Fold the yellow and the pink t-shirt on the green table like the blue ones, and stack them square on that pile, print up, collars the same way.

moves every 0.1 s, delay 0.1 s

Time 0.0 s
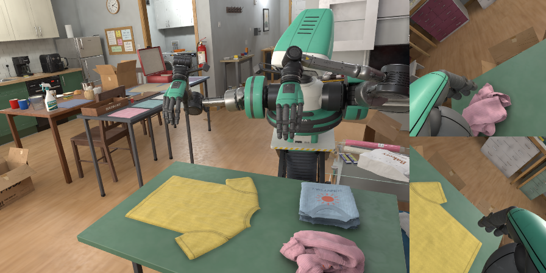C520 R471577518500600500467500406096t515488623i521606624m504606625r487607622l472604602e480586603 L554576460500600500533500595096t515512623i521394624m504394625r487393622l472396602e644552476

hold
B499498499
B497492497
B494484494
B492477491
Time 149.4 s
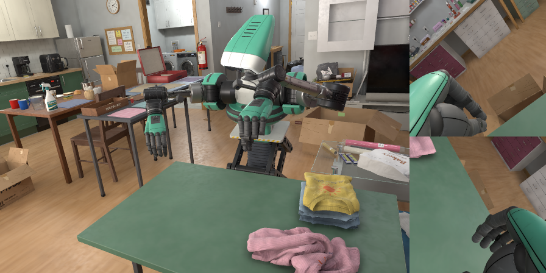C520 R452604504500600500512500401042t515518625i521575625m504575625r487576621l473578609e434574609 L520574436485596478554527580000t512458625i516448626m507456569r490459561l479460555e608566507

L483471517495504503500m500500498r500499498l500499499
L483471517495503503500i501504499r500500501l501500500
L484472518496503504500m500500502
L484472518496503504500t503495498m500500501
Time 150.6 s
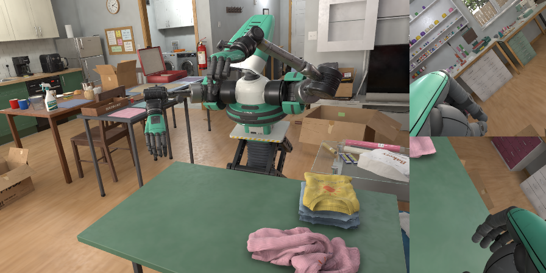C520 R452605504500600500512500401042t515518625i521575625m504575625r487576621l473578609e434574609 L501537460466586463559550563000t512461624i518449625m507456572r490459565l478461558e602553510

L494469520495504505500m500500498r500500498l501500498
L495469520495504505500t502496499i500499500
L496469519495503505500l500500499
L496470518495503505500l500500501
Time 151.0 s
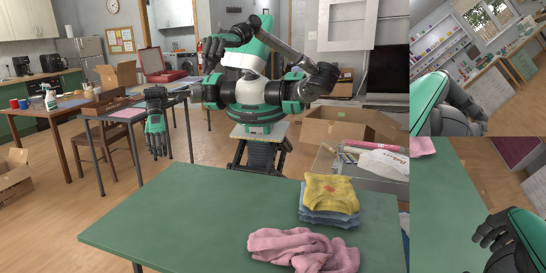C520 R452604504500600500512500401042t515518625i521575625m504575625r487576621l473578609e434574609 L498524468458581459559559556000t512461624i518451625m506456571r490460563l479461557e601549511

L497476514497503504500t502496499m500500501
L499484510498502503500i500498500r500500501e501493503
L500492505
hold
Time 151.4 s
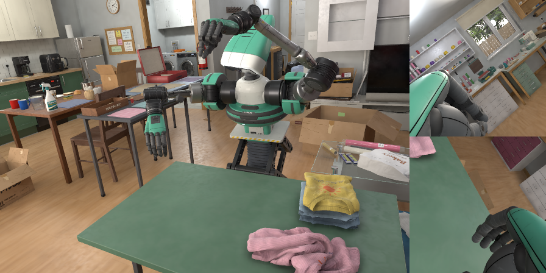C520 R452604504500600500512500401042t515518625i521575625m504575625r487576621l473578609e434573609 L497515473452577457557564551000t512461624i518451625m506456572r490460564l479461558e601547513

hold
Li500497501
Lt502497499
Li500498500
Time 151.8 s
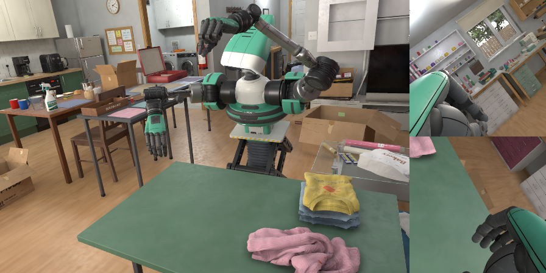C520 R452605504500600500512500401042t515518625i521575625m504575625r487576621l473578609e434573609 L497515473452577457557564551000t513460624i518450625m506456572r490460564l479461558e601547513

Lt502495498i501501499m500500499r500500499
Li500501499m500500498r500500498l500500499
Lt502496499i500499500
hold
Lt501496499
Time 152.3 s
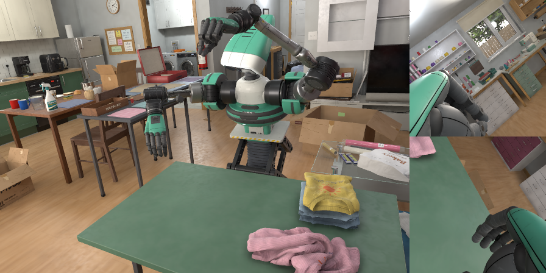C520 R452604504500600500512500401042t515518625i521575625m504575625r487576621l473578609e434573609 L497515473452577457557564551000t512461623i519451625m506456570r490459562l478460556e601547513

Li500498500
Lt501496499
hold
hold
Lt502497499
Lm500500501
Li500497500r500500501
Li500498500
Lm500500499r500499500
Lm500500499
hold
Ll500499499
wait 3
Lt501496498
Li500498500
Lr500500499
Lt501499499i501498500m500500499
Lt501501500i500492502m500500501
Lt501513503i500479504m499502515r500504507l501501501
Lt498536503i501457503m498482544r499497536l502504521
Lt501548499i503448498m498449552r496466558l499488545
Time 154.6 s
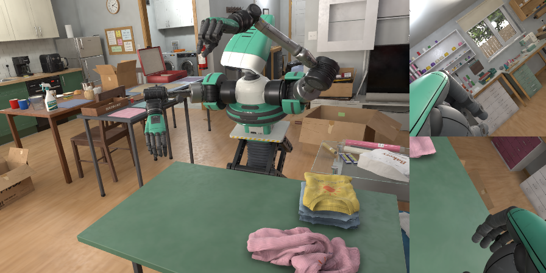C520 R452604504500600500512500401042t515518625i521575625m504575625r487576621l473578609e434573609 L497515473452577457557564551014t513474626i519434629m506458588r492463573l480463560e601547513

Lt502538497i503462496m499437538r493439551l493453549
Lt502522495i502483496m499453513r495443526l490438528
Lt501509498i500493498m500481501r502468504l493451504
Lm500494499r503485498l499477494
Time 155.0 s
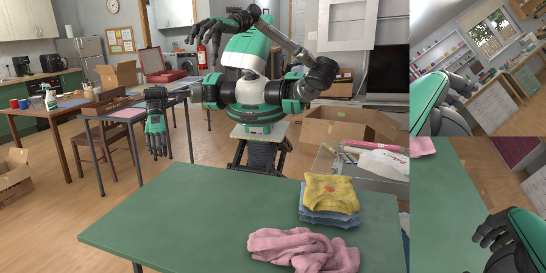C520 R452604504500600500512500401042t515518625i521575625m504575625r487576621l473578609e434573609 L497515473452577457557564551096t514513622i522396625m504396626r485402624l471406607e601547513

Lt501497501i500502500m500501499r502495498l501502500
L505507497501501499500t500490502i500510502m500507500r501503498l502507503
L511517492502501497500t500485502i500515501m500512500r500509499l501505502
L517527486503501496500t500485501i500512500m500512500r500510499l501506502
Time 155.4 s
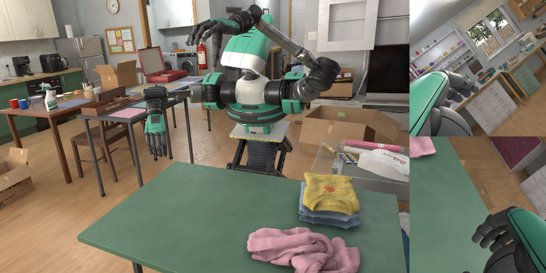C520 R452604504500600500512500401042t515518625i521575625m504575625r487576621l473578609e434573609 L499518472453578459559562552087t515505624i522404626m504402625r487402622l472407608e603549512

L521534483505502495500t500488500i499510500m500512500r500512500l500509501
L523538481505502494500t500490500i499511500m500512500r500512500l499510500
L524537481505502493500t500488500i500511500m500512500r500512500e520515497
L523537482505502493500t500497500i500501500m500500499r500505500l500499499e520513499
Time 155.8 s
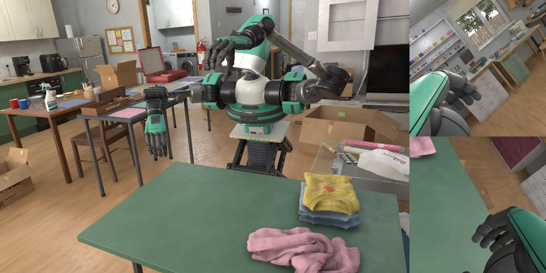C520 R452604504500600500512500401042t515518625i521575625m504575625r487576621l473578609e434573609 L509534464459584465565554554057t515490625i521419626m504417625r487417621l472419609e611556509

L524536482506502494500t501492500i500502500m500501500r500504500l501500500
L524537481506502494500t500499500i500503500m500504500r500503500l500501500
L524535480505501494500t500497500m500505501
L524536480505501494500t500500499i500501500m500501500
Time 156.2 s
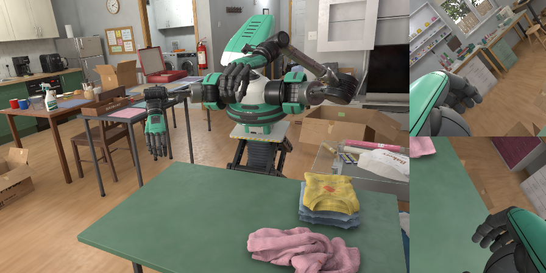C520 R452604504500600500512500401042t515518625i521575625m504575625r487576621l473578609e434573609 L519550456466590473571543556049t515485625i521422626m504421625r487421621l472420609e619563509

L525536480505502494500t500492499i500503500m500501500
L525535480505502493500t500499500i500501500m500502500
L525535480505502493500m500502500
L525535480505501494500i500499500
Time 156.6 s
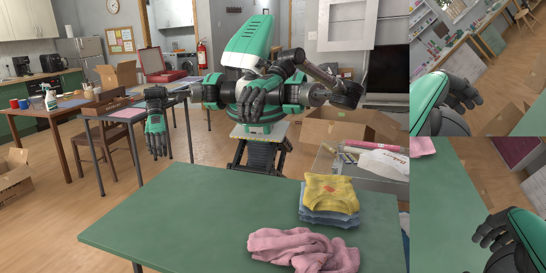C520 R452604504500600500512500401042t515518625i521575625m504575625r487576621l473578609e434573609 L529565448475595480576532557045t515482624i521423626m504422626r487422621l472420609e623569509

L526535479505500494500e507507501
L526534479505500494500e505507501
L526534479505500494500e504507501
L526534479505500494500
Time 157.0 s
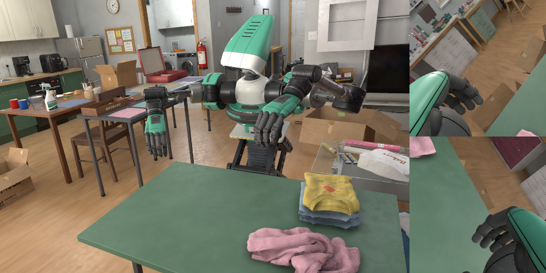C520 R452604504500600500512500401042t515518625i521575625m504575625r487576621l473578609e434574609 L541581439483598488578521558046t515484624i521422626m504422625r487422621l472420609e625572509

L526533479504500493500
L526533478504500493500
L527533478504500494500
L527533478505500494500
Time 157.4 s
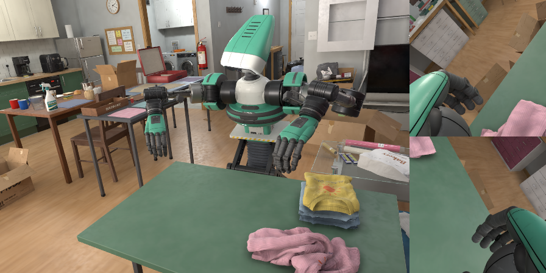C520 R452604504500600500512500401042t515518625i521575625m504575625r487576621l473578609e434574609 L552595429492600494580510559046t515484624i521422626m504422625r487422621l472420609e624575509

L527532478505500494500
L521526482503500495500
L515517488502500496500
L508508494
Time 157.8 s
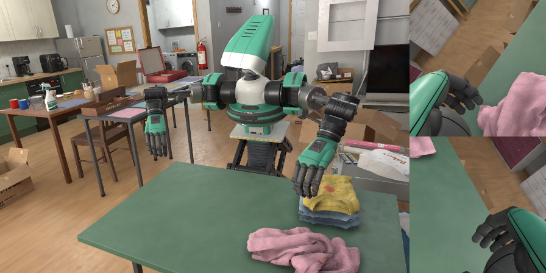C520 R452605504500600500512500401042t515518625i521575625m504575625r487576621l473578609e434574609 L562606421499600500580501559046t515484624i521422626m504422625r487422621l472420609e618577507

hold
hold
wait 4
L501498500
hold
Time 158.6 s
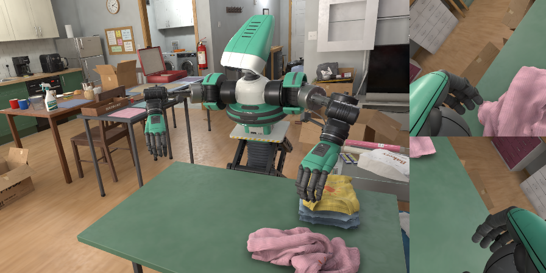C520 R452604504500600500512500401042t515518625i521575625m504575625r487576621l473578609e434574609 L562607421500600500580500560046t515484624i521422626m504422625r487422621l472420609e618577507

hold
hold
R507505495499499500500
R514512488497498499500
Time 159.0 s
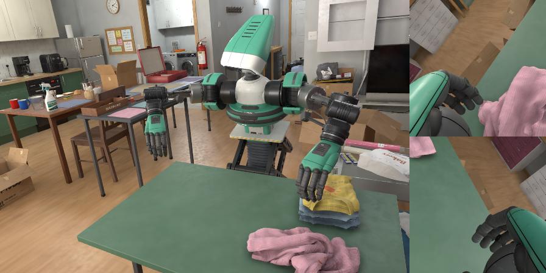C520 R453605503500600499513499401042t515518625i521575625m504575625r487576621l473578609e434574609 L563607421500600500580500560046t515484624i521422626m504422625r487422621l472420609e618577507

R521518482496497499500
R524521478495496499500 L500500500
R525522476495495499500
R524522476495496499500e508509482
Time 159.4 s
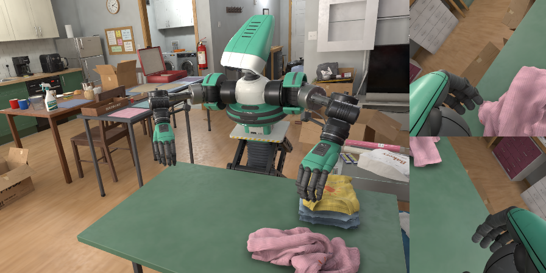C520 R462614494502600493518493402042t515518625i521575625m504575625r487576621l473578609e437578602 L563607421500600500580500560046t515484624i521422626m504422625r487422621l472420609e618577507

R524522476495496499500e509508482
R524521475494496499500
R523522474493495499500
R523522474493495498500
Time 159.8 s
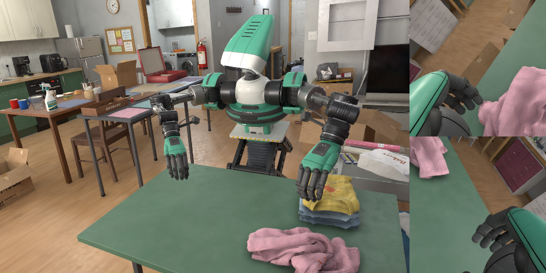C520 R472623482504599485525485404042t515518625i521575625m504575625r487576621l473578609e441583594 L563607421500600500580500560046t515484624i521422626m504422625r487422621l472420609e618577507

R522522474493495497500
R521521473492495497500
R520521472492495498500
R520521472492495498500
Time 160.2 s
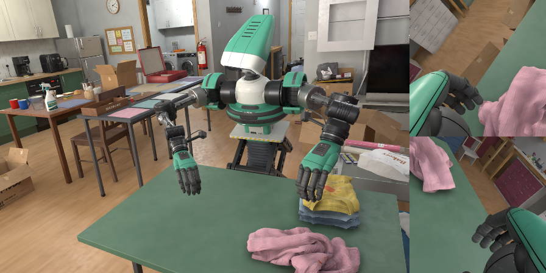C520 R482633470509597476531474409042t515518625i521575625m504575625r487576621l473578609e448591585 L562607421500600500580500560046t515484624i521422626m504422625r487422621l472420609e618577507

R520521471492495497500e523517480
R519520472492495497500
R514515478494496498500
R509510485496498499500
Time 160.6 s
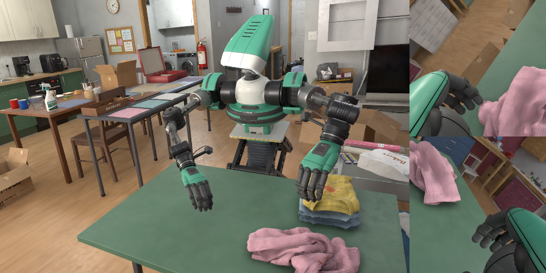C520 R490641459515594468537465414042t515518625i521575625m504575625r487576621l473578609e458598577 L563607421500600500580500560046t515484624i521422626m504422625r487422621l472420609e618577507

R504504492497499500500
hold
hold
hold
R496497504501502500500 L491504504500496500500t500495500i500505500m500505500r500505500l500506500
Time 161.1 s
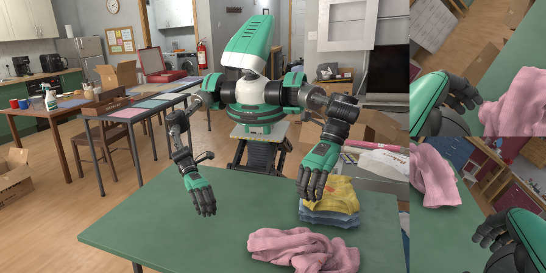C520 R491642457515593466538462415042t515518625i521575625m504575625r487576621l473578609e460599575 L563607421500600500580500560046t515484624i521422626m504422625r487422621l472420609e618577507

R493495509502504501500 L482508508500493500500
R490492514503505501500 L474512512500490500500t500495500i500505500m500505500r500505500
R488490518504506501500 L470514513500488500500t500497500m500501500e503502501
R486489520505507501500 L469517513500487500500t501491498i500505499m500502499
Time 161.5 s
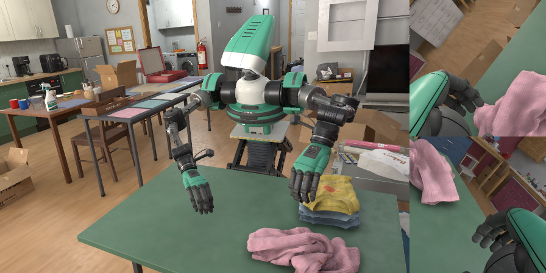C520 R487640461512594468533466412042t515518625i521575625m504575625r487576621l473578609e454595580 L554611424500600500573500568036t515479624i521428626m504427625r487427621l472426609e619579507

R486488520505507501500 L470519512499487500500t500499500i500502500m500501500
R486488521505506501500e482484515 L472522512500487500500t500501500i500499500
R485487522505506501500 L474521511500487500500i500498500
R484486523505507501500 L477523510500488500500
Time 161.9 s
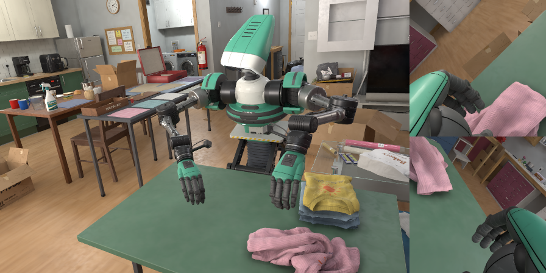C520 R481635470507596473524472407042t515518625i521575625m504575625r487576621l473578609e446589587 L542620430500600500558500581033t515476624i521429625m504428625r487428621l472426609e617581507

R485485524504507501500 L479524509500488500500
R484485525504507501500 L480526509500489500500
R483484526504508501500 L482527508499490500500e488506499
R483484527504508501500 L484530508499490500500
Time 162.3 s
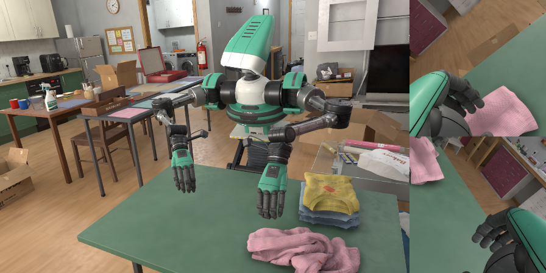C520 R474629480504597478514478404042t515518625i521575625m504575625r487576621l473578609e440585596 L533630433500600500544500590034t515478624i521429625m504428625r487428621l472426609e612584506

R484483527504508500500 L485530507500490500500
R487487522503506500500 L490525505500493500500
R491491514502504500500 L494516502500495500500
R496495507 L498508501
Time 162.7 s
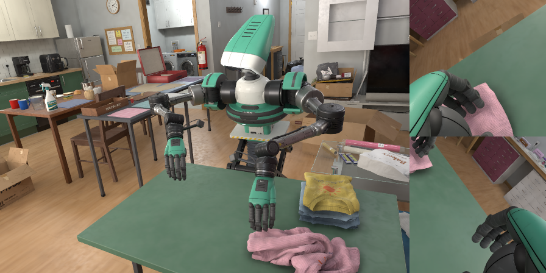C520 R468623491501598482504482402042t515518625i521575625m504575625r487576621l473578609e436582604 L528642436500600500533500595034t515478624i521429625m504428625r487428621l472426609e607588506

hold
hold
hold
L500502500
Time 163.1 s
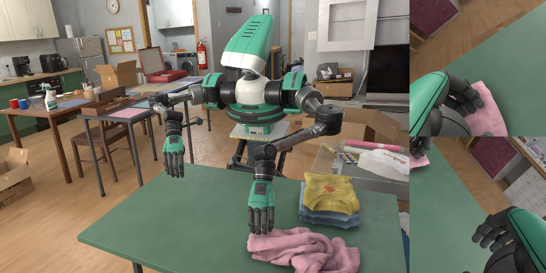C520 R467622492501598482503482402042t515518625i521575625m504575625r487576621l473578609e436582604 L527643436500600500531500595034t515478624i521429625m504428625r487428621l472426609e607588506

L500505499
L501509499
L501510499
L500511499
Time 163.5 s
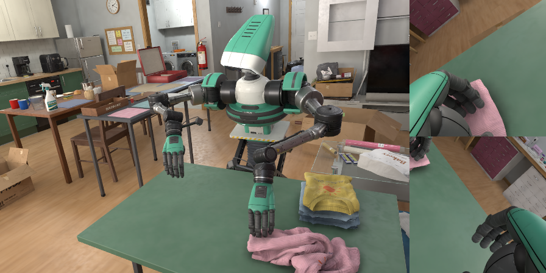C520 R467622492501598482503482402042t515518625i521575625m504575625r487576621l473578609e436582604 L527647435500600500531500595034t515478624i521429625m504428625r487428621l472426609e606590506

L500512500
L500512500
L500511500
L500508501
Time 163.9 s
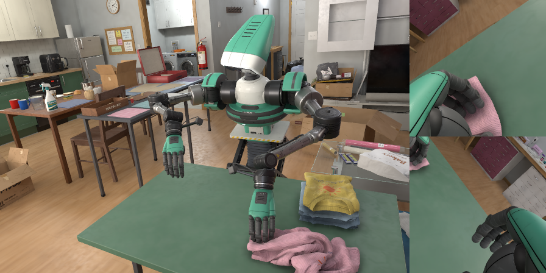C520 R467622492501598482503482402042t515518625i521575625m504575625r487576621l473578609e436582604 L527651435500600500531500595034t515478624i521429625m504429625r487428621l472426609e605592507

L500506501
hold
hold
hold
L500505500t500498500i500501500m500502500r500503500l500503500
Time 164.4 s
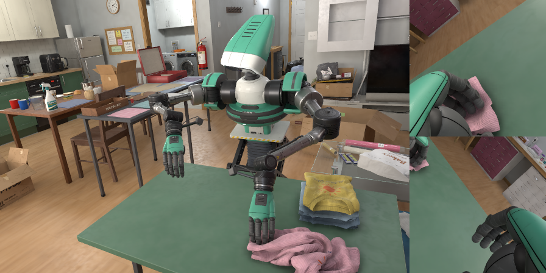C520 R467622492501598482503482402042t515518625i521575625m504575625r487576621l473578609e436582604 L527652435500600499531501595033t515478624i521429625m504429625r487428621l472426609e605592507

Lt500495500i500503500m500504500r500505500l500506500
L500504499
Lt500496500i500503501m500504501r500505500l500505500
L500504499t500496500i500503501m500503501r500505500l500505500
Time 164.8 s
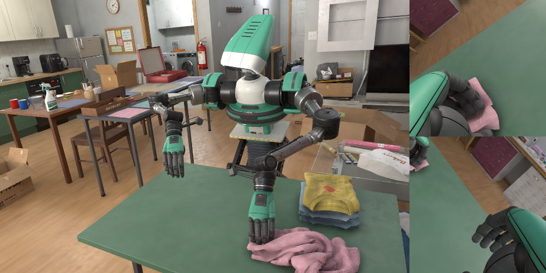C520 R467622492501598482503482402042t515518625i521575625m504575625r487576621l473578609e436582604 L527652434500600499531501595025t515473624i521432625m504433625r487433621l472432609e605592507

Li500503500m500504500r500505500l500505500
L500505500t500496500i500505500m500504500r500505500l501505500
L500505500t500496500i500505500m500504500r500505500l501505500
L500505500m500504500r500505500l500505500
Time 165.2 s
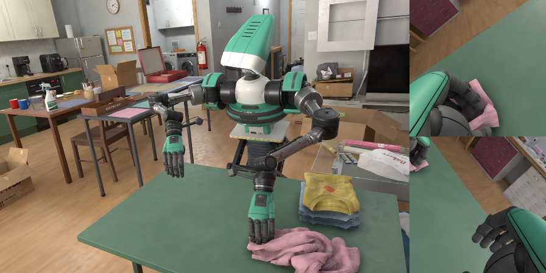C520 R467622492501598482503482402042t515518625i521575625m504575625r487576621l473578609e436582604 L527652434500600499531501595017t515469624i521437625m504437625r487439622l473438609e604592507

L501505500t500496500i500505500m500504501r500505500l500504500
L501505499t500496500i500506500m500504501r500505500l500504500
Lt500496500m500504501r500505500l500505500
Lt500496500i500506500m500505500r500505500
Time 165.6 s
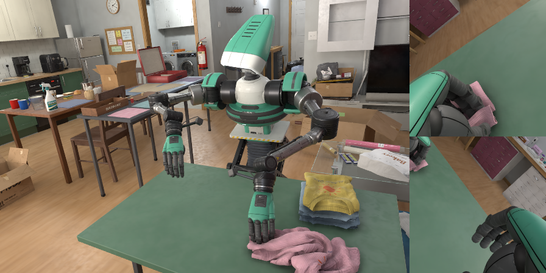C520 R467622492501598482503482402042t515518625i521575625m504575625r487576621l473578609e436582604 L527652433500600499531501595007t515464624i521442626m504442625r487445622l472444609e603592507

Lt500496500i500506500m500505500r500506500l500505500
Lt500495500i500506500m500505500r500506500l500505500
Lt500494500i500508499m500504500r500505500l500505500
Lt500493500i500504499m500505500
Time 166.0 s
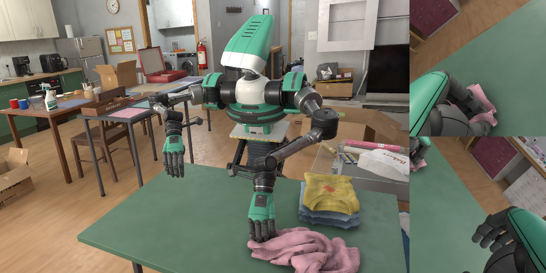C520 R467622492501598482503482402042t515518625i521575625m504575625r487576621l473578609e436582604 L527652433500600499531501595001t515463625i521446627m504447625r487452622l472450609e603592507

L500505501t500494499m500505500
Lt500496499i500502499m500506500
Lt500488496i500508497m500503498
Lt501479493i499512496m501504497
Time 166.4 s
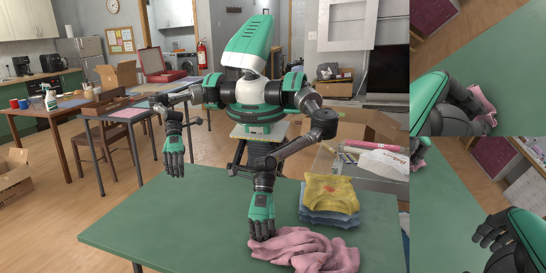C520 R467622492501598482503482402042t515518625i521575625m504575625r487576621l473578609e436582604 L527652433500600499531501595000t515463626i521447626m504450626r487453622l472451609e603592507

Lt502473489i499515494m501505496
hold
hold
hold
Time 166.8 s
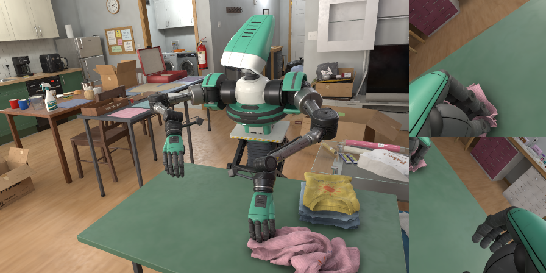C520 R467622492501598482503482402042t515518625i521575625m504575625r487576621l473578609e436582604 L527652433500600500531500595000t516461626i524449626m504449626r487453622l472451609e603592507

L500499502i496513495
L500494502e502493499
L499487502t502475490
L498481502
L497479503500501500500i497513495
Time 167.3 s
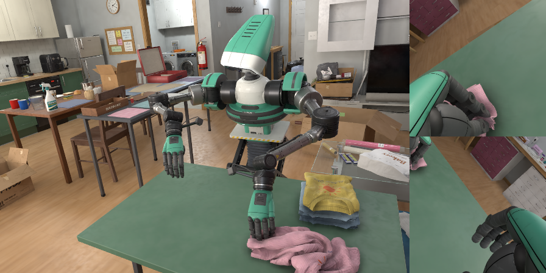C520 R467622492501598482503482402042t515518625i521575625m504575625r487576621l473578609e436582604 L526648434500600500531500595000t514461625i523449626m504449626r487453622l472451609e604590506

L497479504
L497479503500501500500
L496480503
L495480503500502500500i498514494
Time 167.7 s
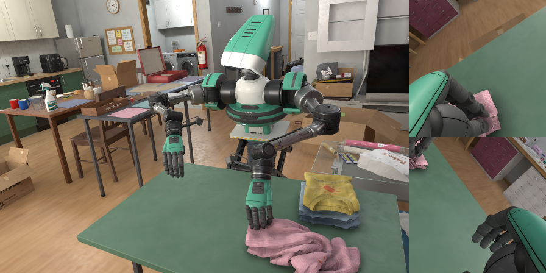C520 R467622492501598482503482402042t515518625i521575625m504575625r487576621l473578609e436582604 L525640435500600500533500595000t514461625i521449626m504449626r487453622l472451609e604587506

L494480503
L495485503
L497491503
L499495501
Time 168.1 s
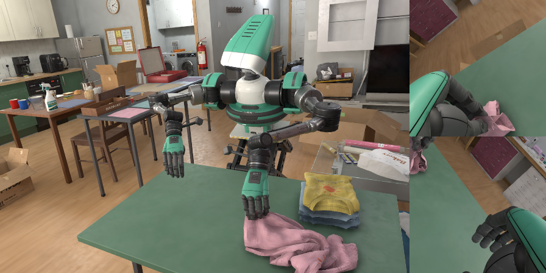C520 R467622492501598482503482402042t515518625i521575625m504575625r487576621l473578609e436582604 L523633436500600500534500594000t513460625i519447626m504448626r487453622l472451609e604584506

hold
hold
L500500501500501500500
hold
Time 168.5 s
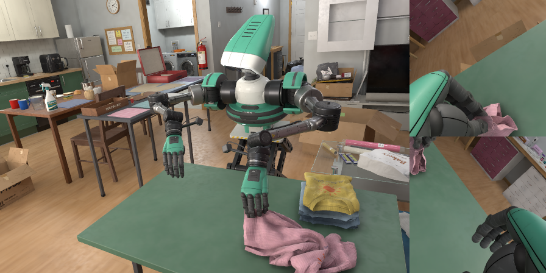C520 R467622492501598482503482402042t515518625i521575625m504575625r487576621l473578609e436582604 L523632437500600500535500594000t513460625i519447626m504448626r487453622l472451609e604584506

L500500500
hold
hold
R497498504499499500500 L499491501
R494495508498497500500 L498482501499501501500
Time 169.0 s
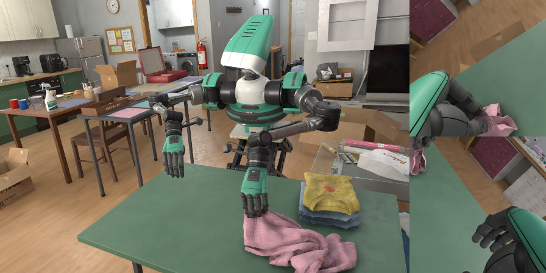C520 R467622492501598482503482402042t515518625i521575625m504575625r487576621l473578609e436582605 L523631437500600500535500594000t513460625i519447626m504448626r487453622l472451609e604584506

R491493511496495500500 L496472502498503501500e503487500
R490492512496495499500 L496468503497503501500
R489491513495495499500 L496465503497503501500
R490491513495494499500 L496466503498504501500
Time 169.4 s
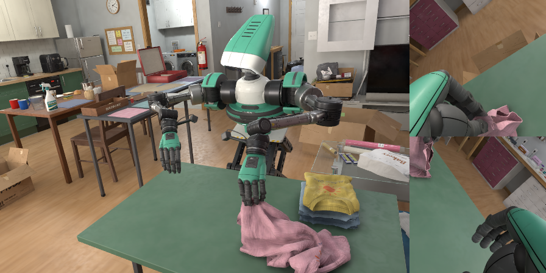C520 R463619497503597476510476404042t515518625i521575625m504575625r487576621l473578609e433582613 L521618437498600496539504592000t513460625i519447626m504448626r487453622l472451609e605579505

R490492512496494499500 L495467503498504501500
R491492511496494500500 L494466504497503501500
R491491511495495500500 L494467504497503501500
R491491511495495499500 L494466504497504502500e500486501
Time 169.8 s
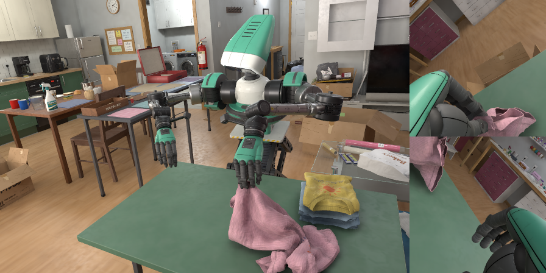C520 R459615502505595470518470407042t515518625i521575625m504575625r487576621l473578609e432582621 L519604439496600492543509590000t513460625i519447626m504448626r487453622l472451609e604574505

R492491511495495498500 L495466505497504502500
R493491510495495498500 L495466506496503502500
R493491510495495498500 L494467506495503503500
R493490510495495498500 L493467506495504503500
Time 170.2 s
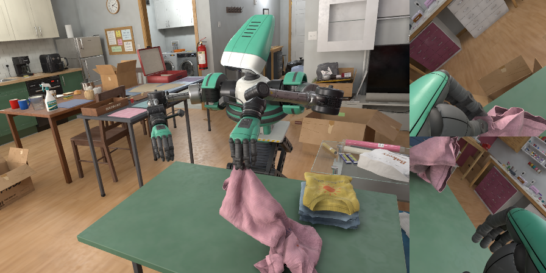C520 R456611506510592463525462411042t515518625i521575625m504575625r487576621l473578609e431583627 L516590441492599487548515587000t513460625i519447626m504448626r487453622l472451609e605569506

R494490510495496498500 L493467507496504503500
R494490509495496498500 L493467508496504502500
R494491509495495498500 L493467508495504502500
R494491508495495498500 L493467508495504503500e499488502
